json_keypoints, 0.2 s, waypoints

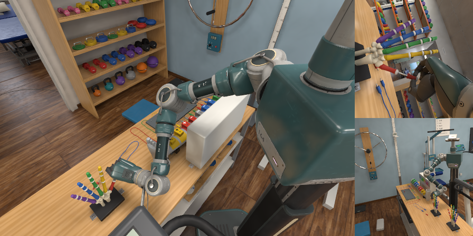R 568 -154 911, 43 -69 -58, 84 5 55, 2, tips 18 34 106, 19 58 108, 6 44 65, -10 42 57, -22 41 52. Base. Camera 340 265 1577, -4 -73 -68, -100 6 -1
{"arm": {"points": [517.2, -71.3, 981.1, 559.2, -154.8, 905.0, 577.6, -153.6, 917.0], "thumb": [18.3, 34.0, 105.8], "index": [18.7, 57.7, 107.5], "middle": [6.1, 44.2, 64.7], "ring": [-10.2, 42.2, 57.1], "little": [-21.7, 41.2, 52.1]}, "base": [0.0, 0.0, 0.000]}

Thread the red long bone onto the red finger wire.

{"arm": {"points": [521.2, -66.6, 973.5, 564.1, -149.9, 897.9, 580.8, -148.8, 908.8], "thumb": [18.7, 36.1, 104.8], "index": [18.9, 53.9, 105.8], "middle": [6.1, 44.3, 64.7], "ring": [-10.3, 42.4, 56.7], "little": [-21.0, 40.4, 52.7]}, "base": [-0.1, -0.1, 0.000]}
